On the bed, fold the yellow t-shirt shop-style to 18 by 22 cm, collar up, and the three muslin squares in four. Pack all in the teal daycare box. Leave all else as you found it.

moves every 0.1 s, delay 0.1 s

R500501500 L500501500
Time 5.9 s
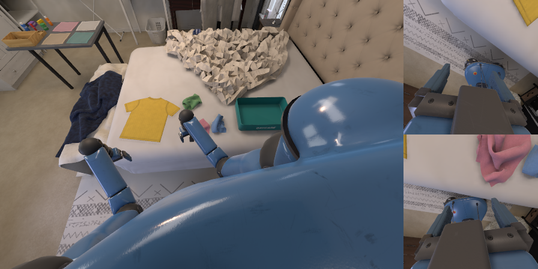C561 R480698351500600500589500545094e528651288 L387685305500600500589500545094e431650242

B501503499
B505510495
B511519490
B516529485
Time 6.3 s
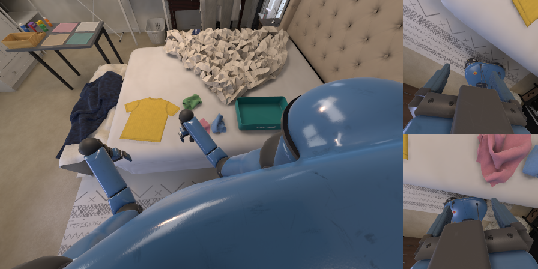C561 R479698351500600500589500545094e527651288 L386685305499600500589501545094e430650242

B521538480
B525545477
B528550474
B530553472
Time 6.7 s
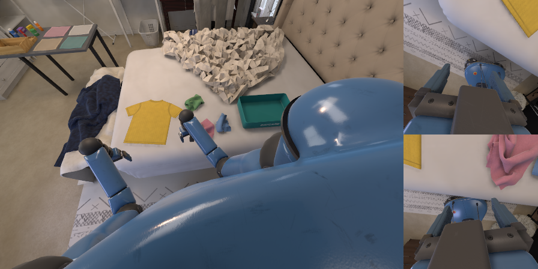C561 R480698351500600500589500545094e530651288 L387685305500600500589500545094e434650241

B532555470
B532556469
B532556470
B530554471
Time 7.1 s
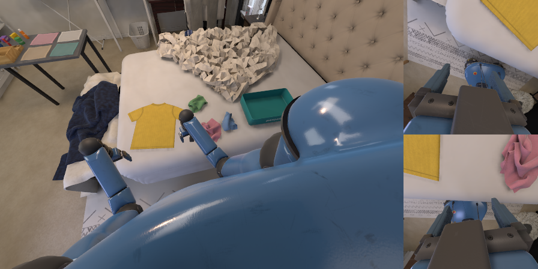C561 R480698351500600500589500545094e531651288 L387685305500600500589500545094e434650241

B528550474
B525544477
B521537480
B516529484
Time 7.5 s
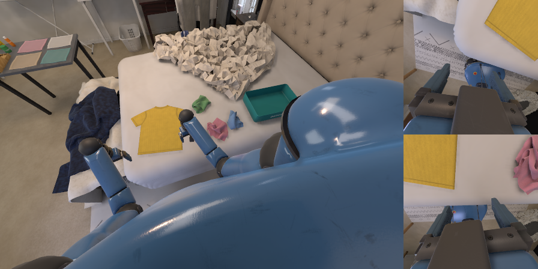C561 R481698351500600500589500545094e531651288 L388685305500600500589500545094e434650241

B511521489
B506512494
hold
hold
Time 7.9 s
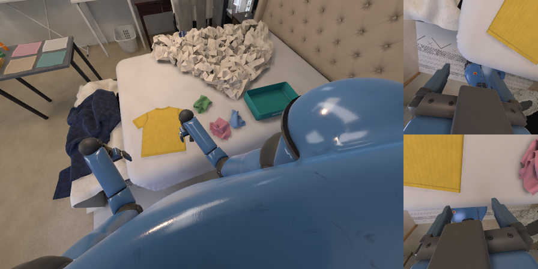C561 R481698351500600500589500545094e529651288 L388686305500600500589500545094e432650242

B500500499
B501502498
B502504498
B503505498
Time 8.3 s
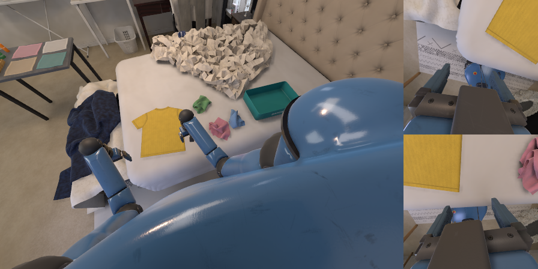C561 R480698351500600500589500545094e527651288 L387685305500600500589500545094e430650242

B503506498
B503506498
B503506497
B504506496
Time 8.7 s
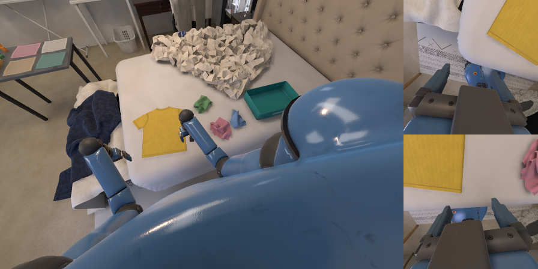C561 R480698351500600500589500545094e528651288 L387685305500600500589500545094e431650242

B504507496
B504508496
B504508496
B505508496
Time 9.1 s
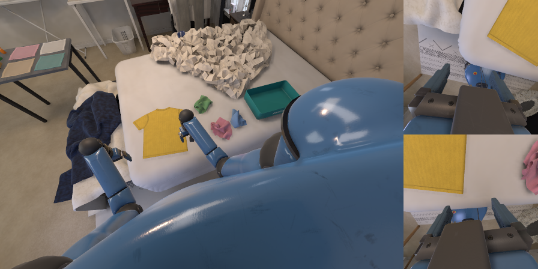C561 R480698351500600500589500545094e528651287 L387685305500600500589500545094e431650241

B505509495
B505509495
B505509495
B505509495
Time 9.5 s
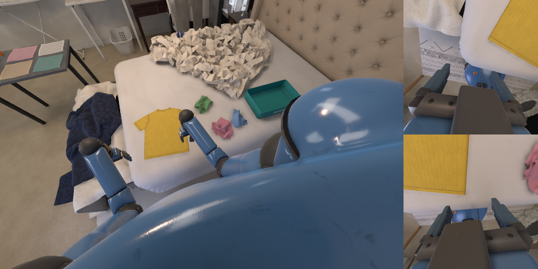C561 R480698351500600500589500545094e528651288 L387685305500600500589500545094e431650242

B505510495
B505510495
B505509495
B504509495
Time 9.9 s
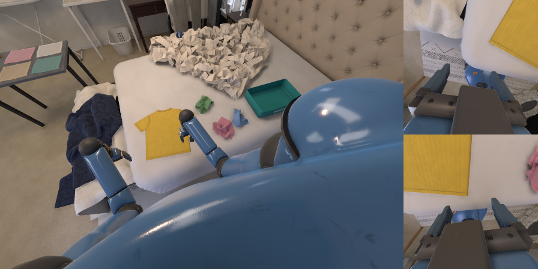C561 R480698351500600500589500545094e528651288 L387685305500600500589500545094e432650242

B504509496
B504509496
B505508496
B504507496
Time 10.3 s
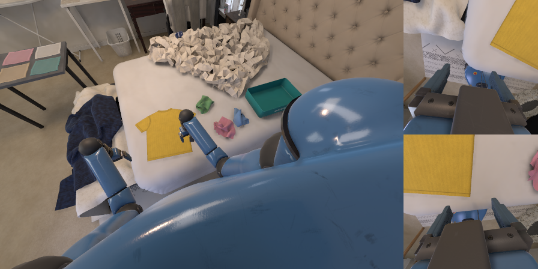C561 R480698351500600500589500545094e528651288 L387685305500600500589500545094e431650242

B504507496
B504507496
B503506497
B502505498
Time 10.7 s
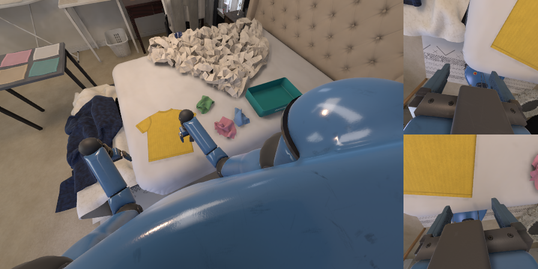C561 R480698351500600500589500545094e528651288 L387685305500600500589500545094e431650242

B502504498
B503504498
B502503498
B501502498
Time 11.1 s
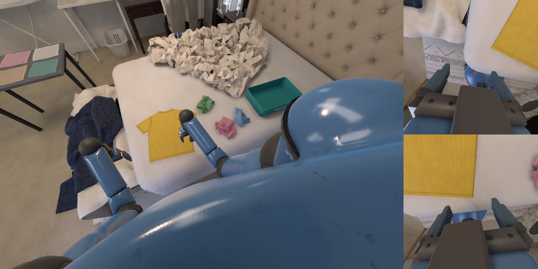C561 R480698351500600500589500545094e528651288 L387685305500600500589500545094e431650242

B501501499
hold
hold
hold
hold
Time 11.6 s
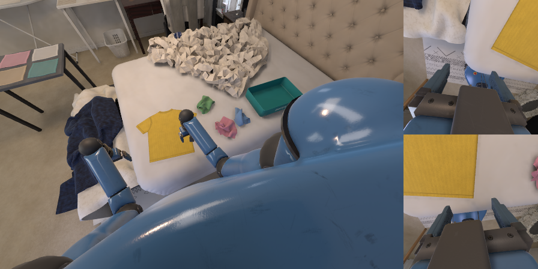C561 R480698351500600500589500545094e528651288 L387685305500600500589500545094e431650242

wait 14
R500502498500501500497 L503503503501501500497
R500504497500502500490 L507506507501502500490
R501506495500504500500 L512511513502504501500
R501508493500506500481 L516515518503506502481
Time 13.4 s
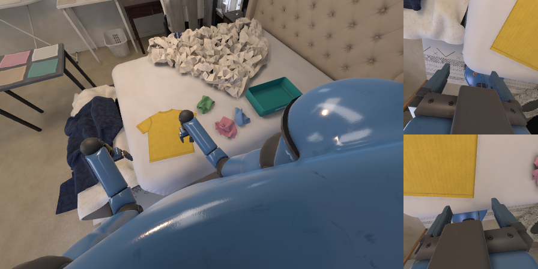C561 R480699350500600500590500543094e528651287 L389686306500600501590500543094e431650242

R500511491500506500500 L519519519504507501500
R500513491500506500485 L520521519505506501488
R501515491500506500500 L519523519505506502500
R500516492500506500491 L517524518504506502491
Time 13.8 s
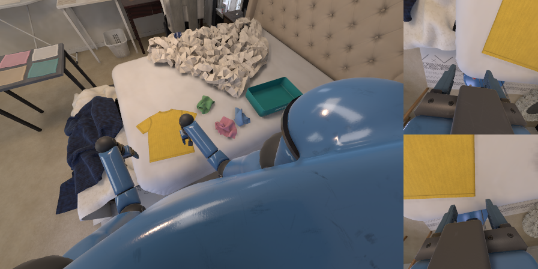C561 R480703347500600500594500535066e530652284 L396694314498600506594500535066e434651241

R500518493500505500500 L516524516504505501500
R500519494500505500491 L515525514505504501491
R500519495500504500500 L513526512505504501500
R500519496500503501491 L511527510504503501491
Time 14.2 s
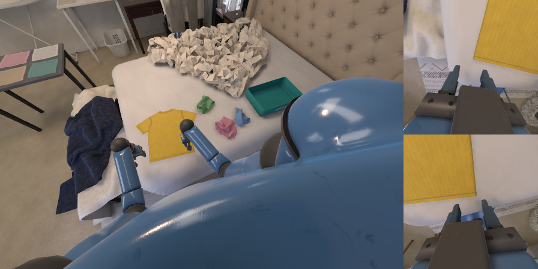C561 R481710344501600500596500527048e531652282 L404704321496599513596500527048e437651240

R499520497 L510527508504502501500
R499521498500501500495 L509527507504502501495
R499523498 L507529505504501501500
R499524499500501500497 L505530503504500501497
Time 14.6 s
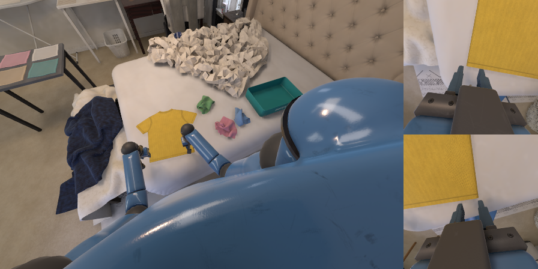C561 R480719342500600500597500524034e531652282 L408716325496598518597500523034e438651240

R499524500 L505529501504500501500
R499522500 L504525501504500501500
R499517500 L502519500
R499511500 L501513500501500500500
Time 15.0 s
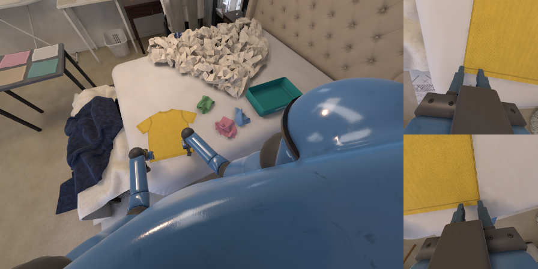C561 R480729342500600499597500523031e530652283 L410728326494597524597500523031e439652239

R500506500 L500506500501500500500
L500502500
R500501500 L500501500
hold
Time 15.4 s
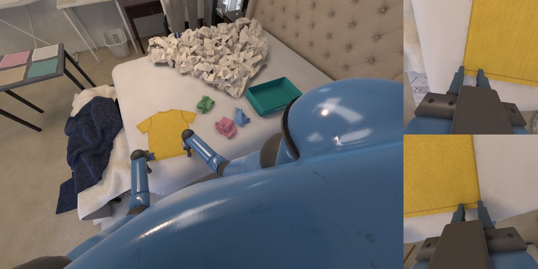C561 R480732342500600500597500523031e529652284 L411731326494597525597500523031e439652239

hold
hold
hold
R499502500 L500502501
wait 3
L500502500
R500502500
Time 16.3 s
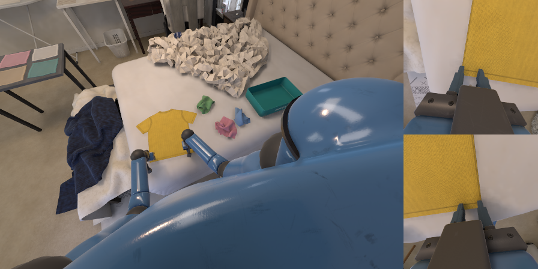C561 R480732342500600500597500523031e529652284 L411731326494597525597500523031e439652240

R500503500 L500502500
R500503500 L500503500
hold
R500502500
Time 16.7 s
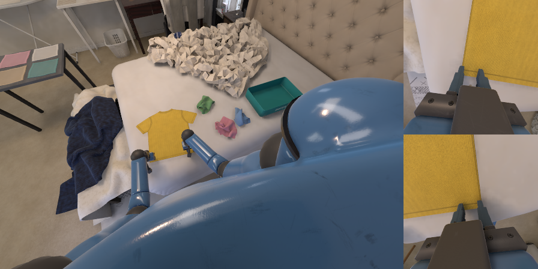C561 R480732342500600500597500523031e529652284 L411732326494597525597500523031e439652240

R500503500 L500502501
hold
L499503500
R500502501
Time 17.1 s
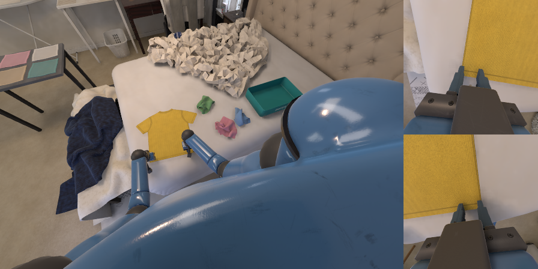C561 R480733342500600499597500523031e529652284 L411732327494597525597500523031e439651240

R500502500501500500495 L500502501500500500495
R499502500 L501502501
R498502499500500500491 L502502501500500500491
R498502500 L502502500
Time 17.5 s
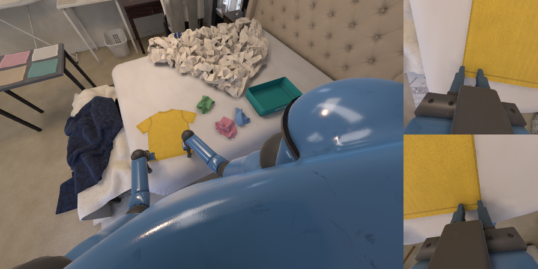C561 R480733342500600500597500523029e529652284 L411733327494597525597500523026e439651240

R498502500500500500496 L502502501500500500496
hold
R499502499500500500497 L501503501500500500497
R498503499 L502504501
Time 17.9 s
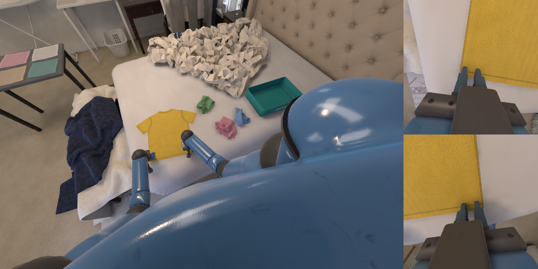C561 R479733342500600500597500523018e529652284 L411733327494597525597500523018e439651241

R498503499500500500496 L502503501500500500496
L502503501
R499502500 L502503501500500500497
R498503500 L501503501
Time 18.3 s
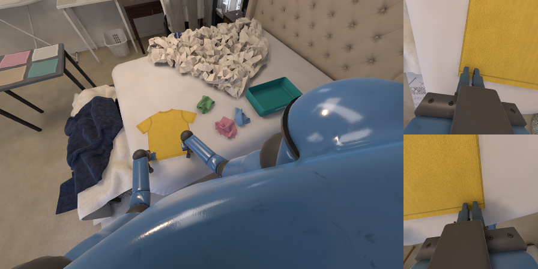C561 R478734341500600500597500523011e528651284 L412734327494597525597500523011e439651241

R498503500500500500496 L501503501
R498502500 L501504501
R498501500500500500495 L502503501500500500493
R498502499 L502502501
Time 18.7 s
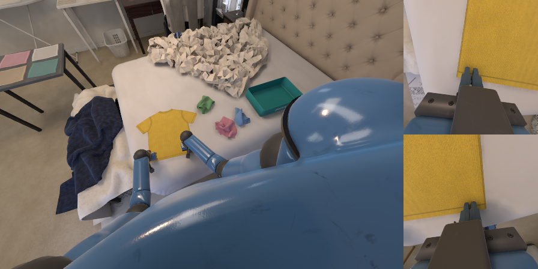C561 R477735341500600500597500523005e528651285 L413735328494597525597500523007e439651242

R499503499
R499503500 L500502501
L500503501
R500502500
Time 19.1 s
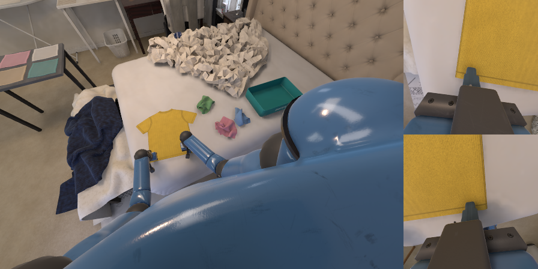C561 R477735341500600500597500523000e527651285 L413735328494597525597500523000e439651242

R500503500 L500503500
hold
hold
hold
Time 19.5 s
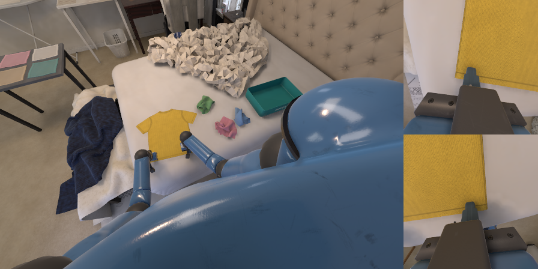C561 R477735341500600500597500523000e527651285 L413736328494597525597500523000e439651243

R500500501500500500510 L500500499500500500510
R500498502500500500519 L499497498500500500519
R503499502 L497497496
R505500503500500500530 L495499496500500500530
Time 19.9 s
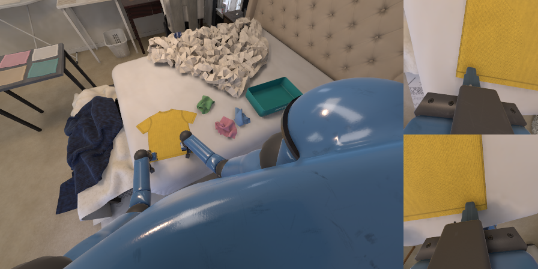C561 R477735342500600500597500523000e527651285 L413735328494597525597500523000e439651241

R506501502 L494501497
R506503502 L494502499
hold
L499502500
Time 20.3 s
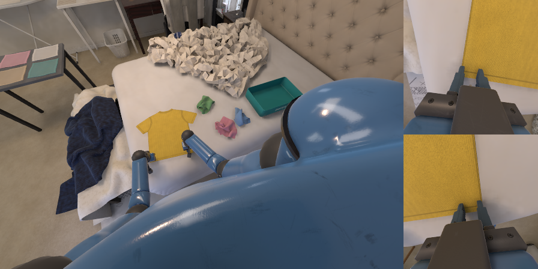C561 R480735343500600500597500523030e528651285 L410735326494597525597500523030e438651241

hold
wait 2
R500502500 L500502501
R500503500 L500503501
R500503500 L500504501
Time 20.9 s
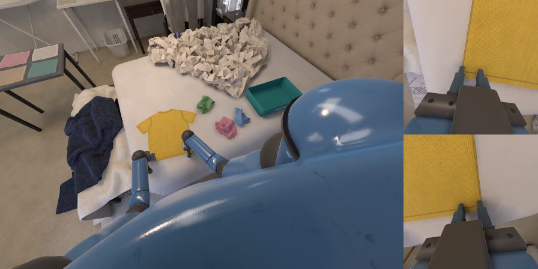C561 R480735343500600500597500523030e528651285 L410735327494597525597500523030e438651241

R500503500 L500504501
R500503500 L500503501
R500503500
L499502501
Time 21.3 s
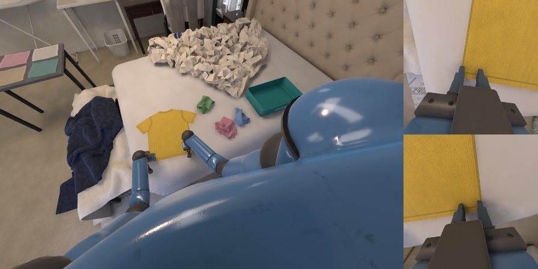C561 R480736343500600500597500523030e528651285 L410736327494597525597500523030e438651242

R500504500 L499503501
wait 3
L500504501
hold
hold
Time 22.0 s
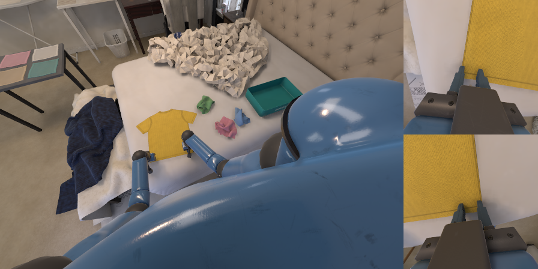C561 R479736343500600500597500523030e528651286 L410736327494597525597500523030e438651243

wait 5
R500505500
hold
L500505501
R500505500500500500494 L500505501500500500494
R499505500
L501504501
R498505499499500501490 L502504501500500501490
R498505499 L502505501
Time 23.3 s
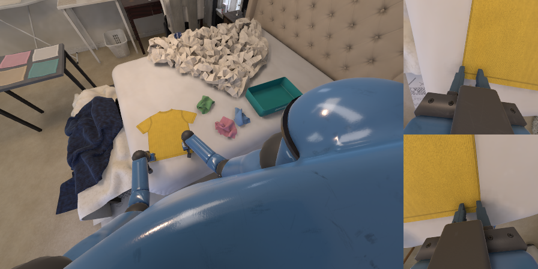C561 R479736343500600500597499523025e528651286 L410736327495597525597499523024e438651243

R498504499500500500497 L501505501500500500497
R497505499500500500490 L502505501500500500493
R497505499500499500495
R498504499500499500494 L501505500500500500497
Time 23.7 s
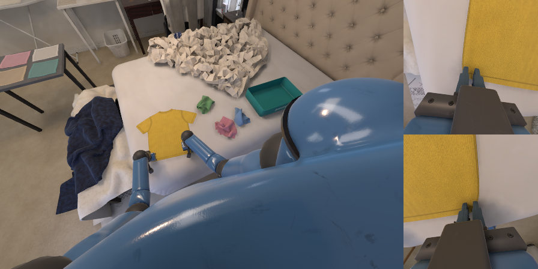C561 R478736343500600500597500523011e527651286 L411736328494597525597500523013e438651243

R498504500 L502505501
R498504500499500500495 L502505501500500500497
R497504499
L501505500499500500497
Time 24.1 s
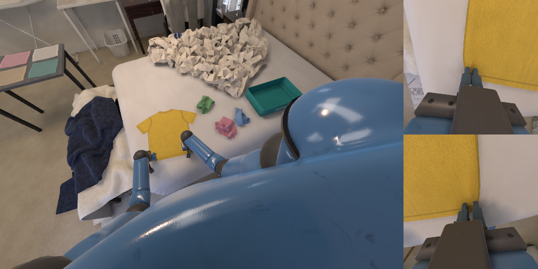C561 R478736342500600500597500524011e527651286 L412736328494596526597500523005e438651243

R498505500500500500504 L502505500
R498505500 L502505500
R498504500 L503505500500500500500
R498504500
